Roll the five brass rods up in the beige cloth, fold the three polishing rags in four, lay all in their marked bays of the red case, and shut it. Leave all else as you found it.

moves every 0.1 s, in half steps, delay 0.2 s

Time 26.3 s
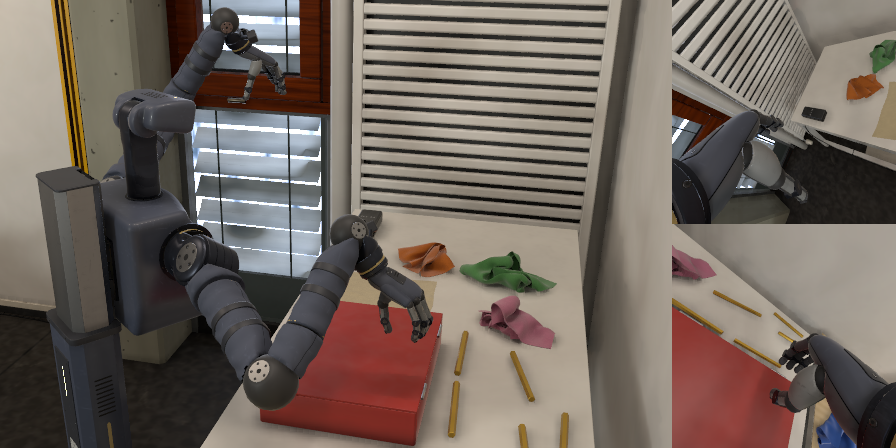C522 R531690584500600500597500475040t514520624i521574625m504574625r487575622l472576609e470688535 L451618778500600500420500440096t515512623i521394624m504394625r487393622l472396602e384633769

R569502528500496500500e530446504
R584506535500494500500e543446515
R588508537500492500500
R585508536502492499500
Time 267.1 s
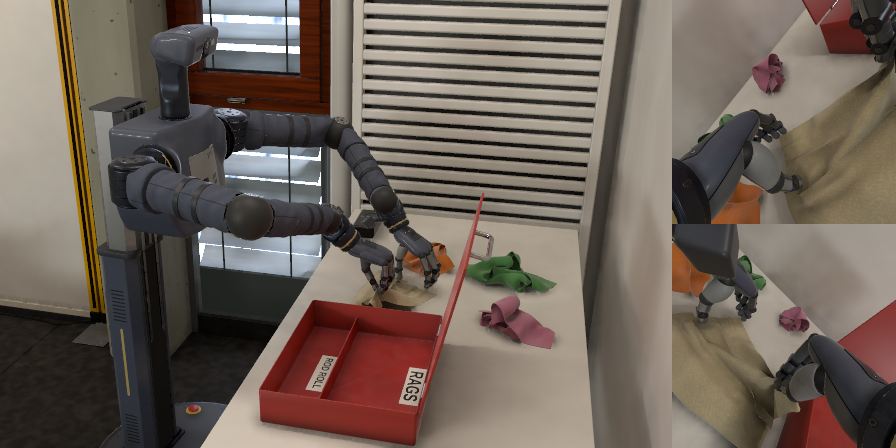C522 R526713677515599500599485495000t513536625i517549625m504546625r488547622l472549610e455643612 L550727711502600498421502561069t515496624i521411625m504411625r488411622l472408608e501652798

L498514497
L499512498
L500510500
L500506500
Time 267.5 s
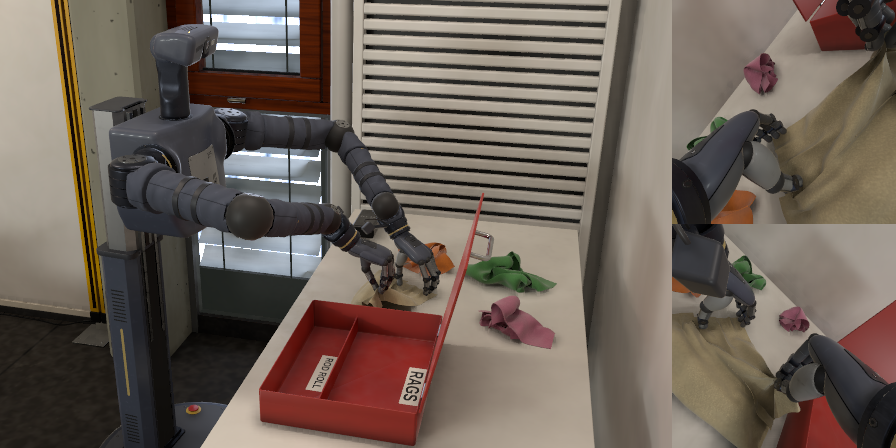C522 R526713677515599500599485495000t513536625i517549625m504546625r488547622l472549610e455643612 L550731710501600499423502564070t515496624i521411625m504411625r488411622l472408608e501653796

L500504500
hold
L498502501
hold
hold
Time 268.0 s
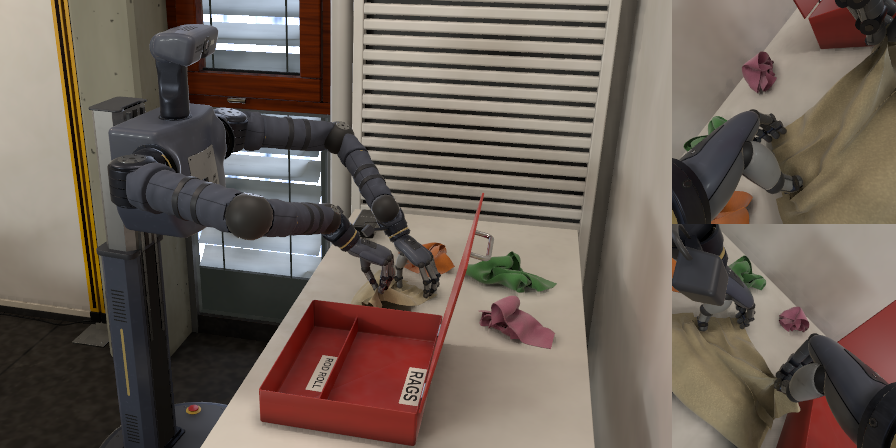C522 R526713677515599500599485495000t513536625i517549625m504546625r488547622l472549610e455643612 L550732710501600499423502564070t515496624i521411625m504411625r488411622l472408608e501654796

hold
Lt500495500i500505500m500504500r500503500l500505501
Lt500494500i500506500m500505500r500504500l500506501
Lm500505500r500504500l500506500
Lt500494500i500506500m500505500r500504500l500504500
Lt500494500i500505500m500505500r500505500l500504500
Li500505500m500505500l500505500
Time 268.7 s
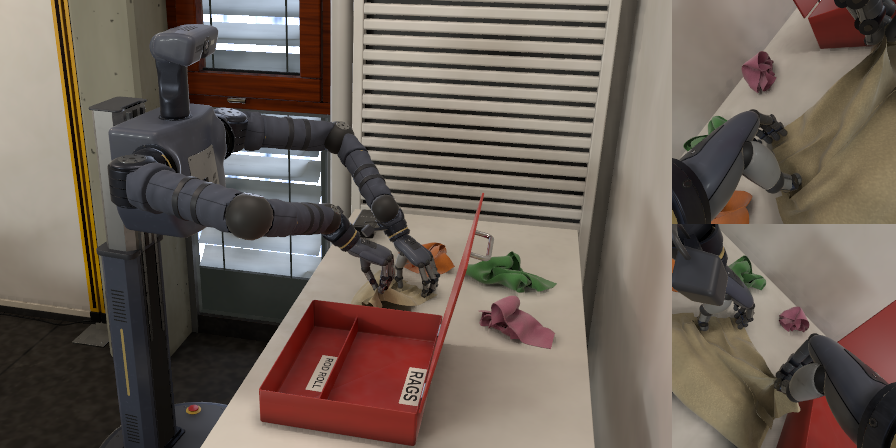C522 R526713677515599500599485495000t513536625i517549625m504546625r488547622l472549610e455643612 L550732710501600499423502564062t515493624i521417625m504415625r488414622l472415609e501654796

Lt501495500i500505500m500505500r500505500l500505500
Lt501495500i500505500m500505500r500505500l500505500
Lt501494500i500505500m500505500r500505500l500505500
Li500505500m500505500r500505500l500505500
